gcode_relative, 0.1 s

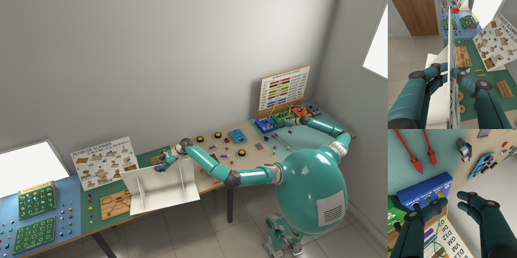R 585 -168 924, 64 57 -52, -24 79 57, 18, tips 0 -18 145, 12 17 146, -12 17 146. L 287 850 1217, 16 77 -62, 98 -18 2, 0, tips 0 5 145, 12 -11 145, -12 -6 145. Base. Camera -692 878 2305, 73 -20 -66, -34 -94 -8

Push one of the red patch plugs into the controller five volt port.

T1 G91 G1 X-2.5 Y-0.9 Z-0.5 A6.1 B5.8 C-5.5 S17.2
